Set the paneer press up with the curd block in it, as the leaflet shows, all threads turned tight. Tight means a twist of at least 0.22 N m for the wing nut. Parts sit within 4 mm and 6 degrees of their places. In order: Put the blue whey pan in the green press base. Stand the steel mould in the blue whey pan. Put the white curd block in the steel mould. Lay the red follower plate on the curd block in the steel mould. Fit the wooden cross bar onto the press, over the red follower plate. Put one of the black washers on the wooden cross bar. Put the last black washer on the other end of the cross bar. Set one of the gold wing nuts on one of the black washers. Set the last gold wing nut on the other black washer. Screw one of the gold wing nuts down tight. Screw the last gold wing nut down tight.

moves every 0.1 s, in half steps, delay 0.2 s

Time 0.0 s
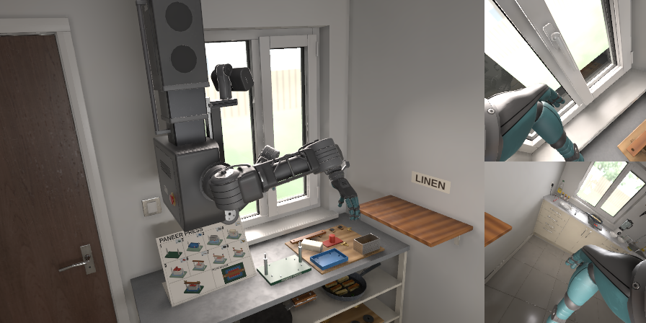C516 R599650563503600506533505406096t515488623i521606624m504606625r487607622e559573504 L525652660505600501527500404096t515512623i521394624m504394625r487393622e469656591

hold
R498500501
R495506504503502503500
R486514508510502508500
R478522514517504514500e506506489
R470528520522508519500e505508487
R460532529528510522500e508514483
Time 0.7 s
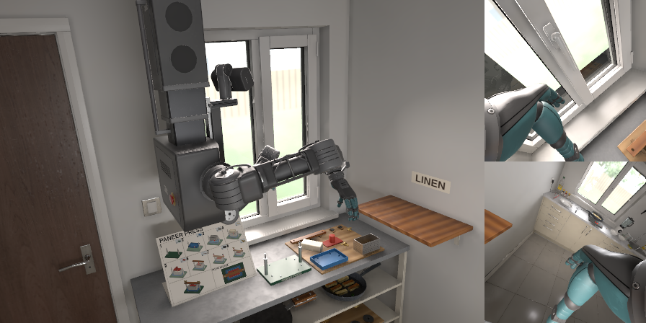C516 R598651564501600508532507405096t515488623i521606624m504606625r487607622e559574503 L525652660505600501527500404096t515512623i521394624m504394625r487393622e469656591

R450534536535514528500e510518478
R443528544539518533500e509518472
R438522552545522537500e511522471
R438508561550530541500e510526460
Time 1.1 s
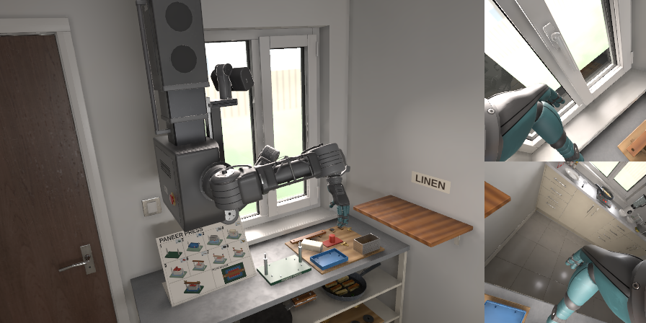C516 R590657570488596526523528407096t515488623i521606624m504606625r487607622e561576500 L525652660505600501527500404096t515512623i521394624m504394625r487393622e469656591

R439492565553536544500e511530457
R446476569554542546500e509528452
R459460569554550550500e509532452
R478440567554558555500e506530451
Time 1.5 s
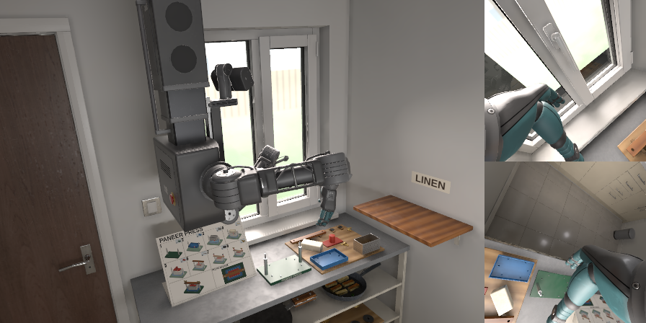C516 R576659583472575560493561421096t515488623i521606624m504606625r487607622e563581492 L525652660505600501527500404096t515512623i521394624m504394625r487393622e469656591

R501428559552564556500e505536447
R525418546548568557500e501534440
R548420529543572562500e499532439
R561430514535574563500e497524444
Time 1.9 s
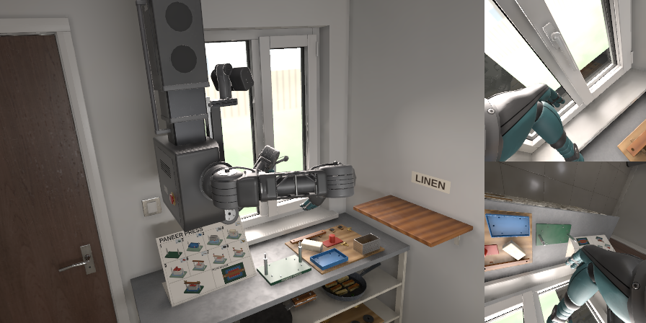C516 R570645601486530594437571468096t515488623i521606624m504606625r487607622e564588482 L525652660505600501527500404096t515512623i521394624m504394625r487393622e469656590

R566454501523572564500e495520456
R569474486515570566500e494516459
R570494470510570566500e493512457
R568514456504570566500e492510453
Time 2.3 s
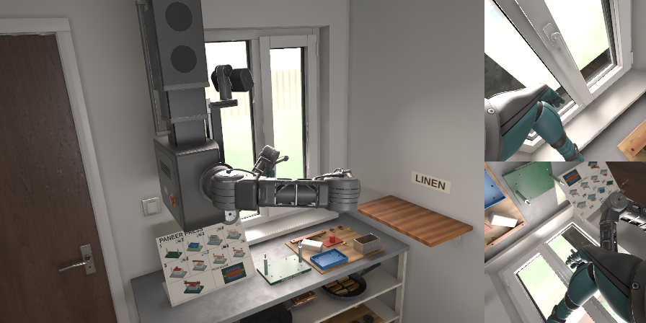C516 R581631605525509596411541519096t515488623i521606624m504606625r487607622e564593471 L525652660505600501527500404096t515512623i521394624m504394625r487393622e470656591

R561530446500566568500e492510458
R551544439496564568500
R535558431490560566500
R520564427488554565500
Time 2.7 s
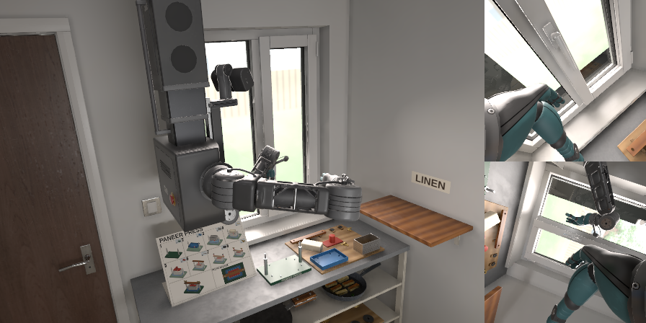C516 R599633595564532570429491570096t515488623i521606624m504606625r487607622e562595462 L525652660505600501527500404096t515512623i521394624m504394625r487393622e470656591

R505568425484550562500e490504469
R491568427483546558500e490504467
R477566429481540555500e490506474
R469556433481534550500e490502474
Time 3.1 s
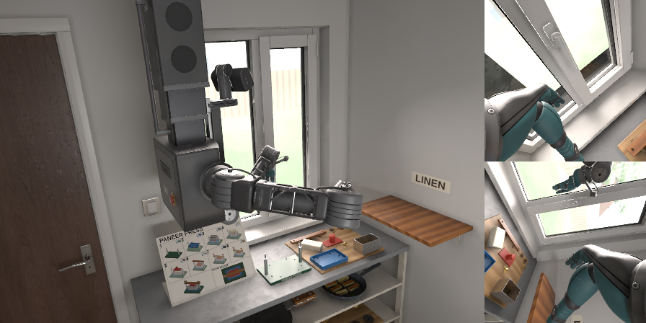C516 R604648579562569537473474593096t515488623i521606624m504606625r487607622e560596454 L525652660505600501527500404096t515512623i521394624m504394625r487393622e470656591

R463548438481530546500e492498477
R460544446483524541500e493504484
R463534453484520533500
R467526460486516528500
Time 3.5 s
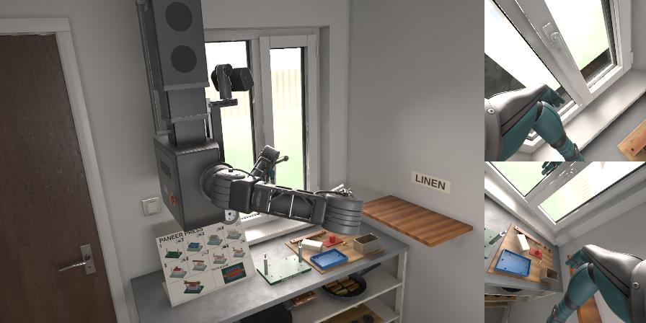C516 R597662563538592512508484598096t515488623i521606624m504606625r487607622e558597448 L525652660505600501527500404096t515512623i521394624m504394625r487393622e470656591

R471518471490512522500
R478512481491508515500
R488508488495504509500
hold
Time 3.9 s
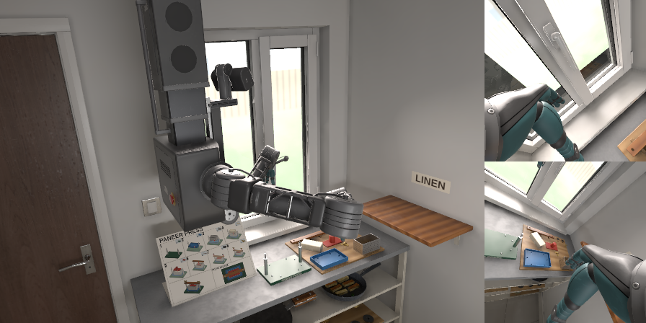C516 R589668554518598499522497597096t515488623i521606624m504606625r487607622e556597445 L525652660505600501527500404096t515512623i521394624m504394625r487393622e469656591

hold
hold
hold
R484512494 L508480503506502499500e498502521
R465526485 L518458505514504496500e496502544
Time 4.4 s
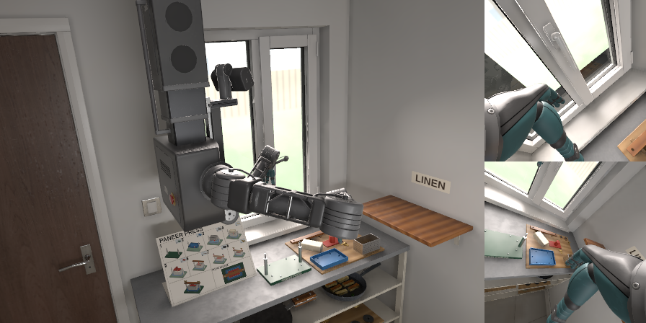C516 R587669552514599497524500597096t515488623i521606624m504606625r487607622e556597445 L525652660505600501527500404096t515512623i521394624m504394625r487393622e469656591

R444542477 L526436508521506493500e494496569
R432550472 L531420510525506493500e497488585
R424556469 L535412510530508493500e510480570
R420560468 L537408509531508490500e521476545
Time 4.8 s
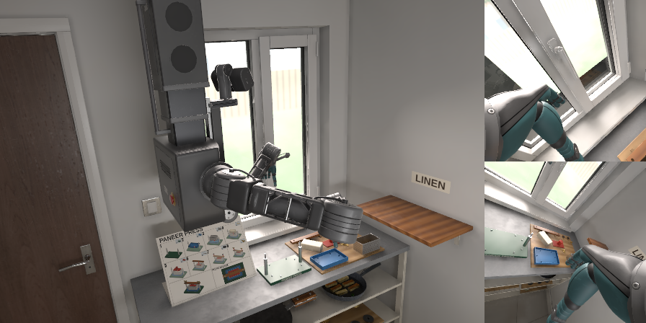C516 R580674549514599497524500597096t515488623i521606624m504606625r487607622e554599442 L528644661508599510525508403096t515512623i521394624m504394625r487393622e469656599

R419560467498500501500 L537406503531508490500
R420560468 L532402498531508490500
R422560468 L529402491531508490500
R421560466 L527402488530506489500
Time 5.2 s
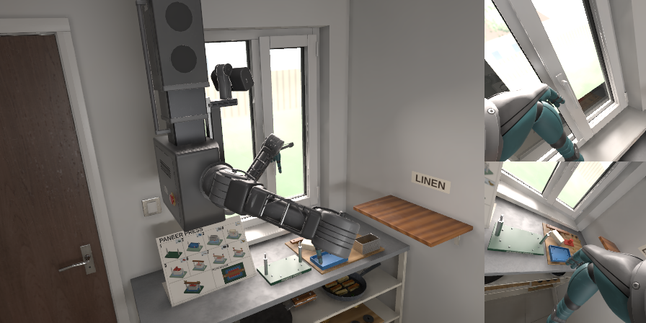C516 R563687542514599497524500597096t515488623i521606624m504606625r487607622e550605436 L536624664515594531520528406096t515512623i521394624m504394625r487393622e472651611

R421560466 L526404486530506489500
R419560467 L523404483528506489500e526468523
R419560467 L519404478528506489500e526468523
R420558468 L516404473530506489500e525468517
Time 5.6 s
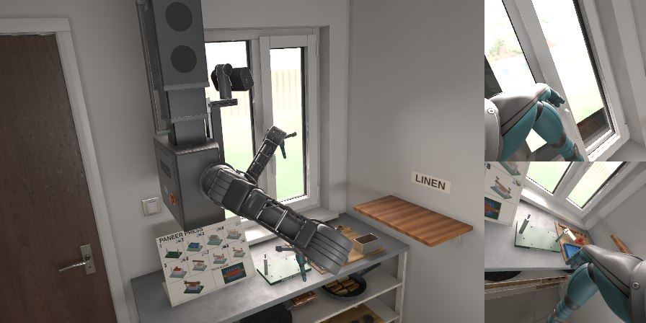C516 R548698536514599496524500597096t515488623i521606624m504606625r487607622e543613431 L542605662522585548519545413096t515512623i521394624m504394625r487393622e479645615

R424556469 L513406466529506487500e526468513
R429552471 L510406465527506488500
R444542477 L509406463527504488500
R462530484e489516501 L508406459527504488500
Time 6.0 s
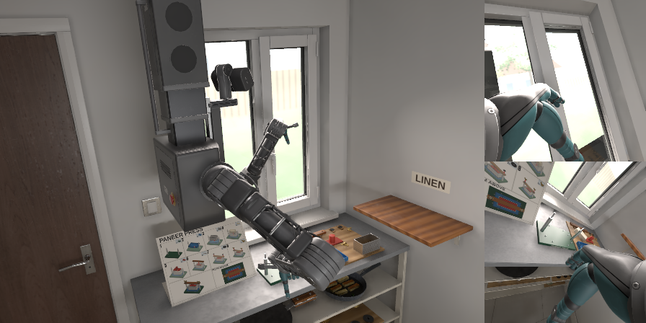C516 R529712528514599497524500597096t515488623i521606624m504606625r487607622e537621428 L547581657532568566520563425096t515512623i521394624m504394625r487393622e484638619

R481516491 L503410454527504488500
L499412450527504488500
L496416447526504486500e520464506
L492416444526506486500e519464507
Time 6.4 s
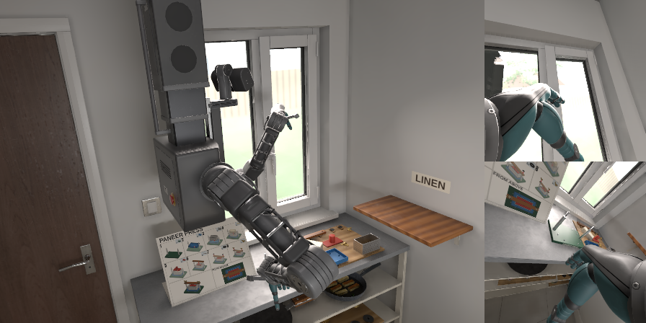C516 R520719525514599496524500597096t515488623i521606624m504606625r487607622e534625428 L548563650539553576523574437096t515512623i521394624m504394625r487393622e490630620

L490416445526504486500e520464504
L491418442526504486500e521462502
L487424438526504486500e519464498
L481428434526504484500e518464496
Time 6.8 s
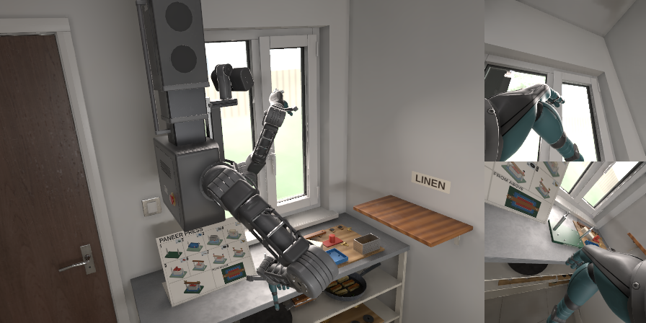C516 R520719525514599496524500597096t515488623i521606624m504606625r487607622e534625428 L547543638546532583529582452096t515512623i521394624m504394625r487393622e495622621

L477430429524504485500e518464496
L475432430524504485500
L474436433524504485500
L476442438522504486500
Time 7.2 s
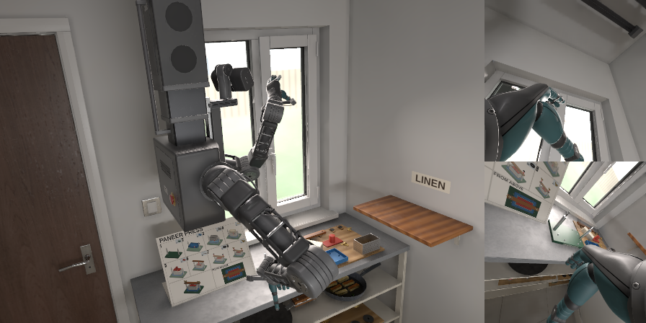C516 R520719525514599496524500597096t515488623i521606624m504606625r487607622e534625428 L544524622551508586539587469096t515512623i521394624m504394625r487393622e499614620

L482454451517502488500
L489468466512502492500
L494484483507502497500
L498494495
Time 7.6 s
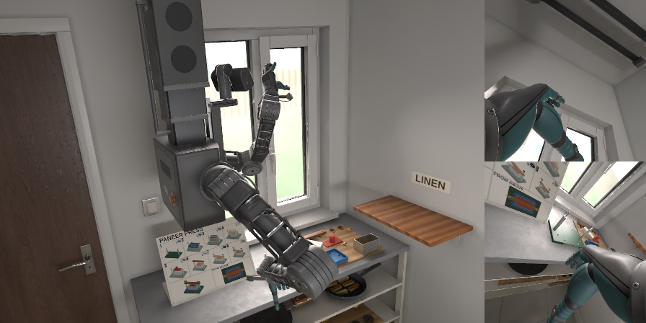C516 R520719525514599496524500597096t515488623i521606624m504606625r487607622e534625428 L539512610553491585546586480096t515512623i521394624m504394625r487393622e502607618

hold
hold
hold
R500490500e500490500 L500490500e500486504
R500474500e500474500 L500474500e500470504
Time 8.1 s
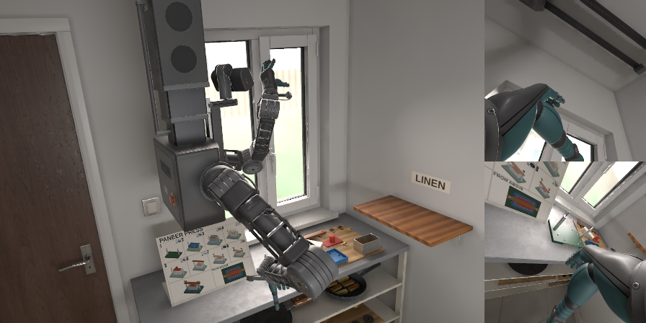C516 R520719525514599496524500597096t515488623i521606624m504606625r487607622e534625428 L538509607553486584548586484096t515512623i521394624m504394625r487393622e503606618

R502464499e500462500 L500464500e499462503
R502466499e500464500 L500468500e498466501
R500478500e500476500 L500478500e500478500
hold
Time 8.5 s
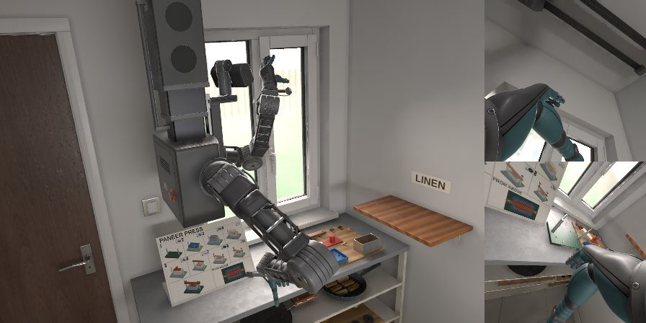C516 R520714525514599497524500597096t515488623i521606624m504606625r487607622e534620428 L538504607553486584548586484096t515512623i521394624m504394625r487393622e503600618

hold
hold
hold
hold
